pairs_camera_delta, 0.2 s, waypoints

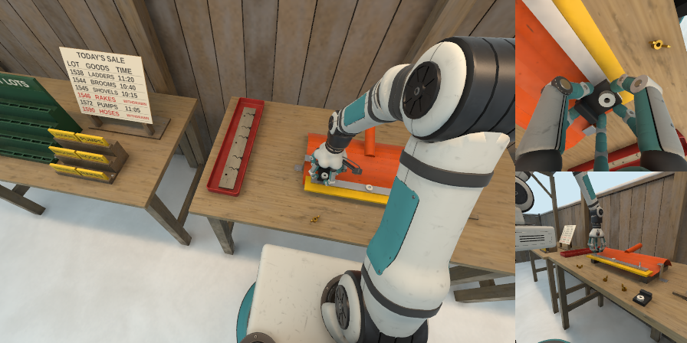R 240 4 858, 0 54 84, -98 -15 10, 42, tips 0 -32 146, 35 -12 146, 16 22 146, -16 22 146, -37 -12 146. Base. Camera 833, 0 -53 -85

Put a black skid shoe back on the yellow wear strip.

position x=+0 y=+5 z=+8 rotation rx=+0.0 ry=-0.1 rz=-0.1 grip=-15 thumb thumb_x=+0 thumb_y=+13 thumb_z=-5 index index_x=-17 index_y=+5 index_z=-6 middle middle_x=-5 middle_y=-14 middle_z=-6 ring ring_x=+5 ring_y=-14 ring_z=-6 little little_x=+17 little_y=+4 little_z=-6 | base forward=+0 left=+0 turn_left=+0.0
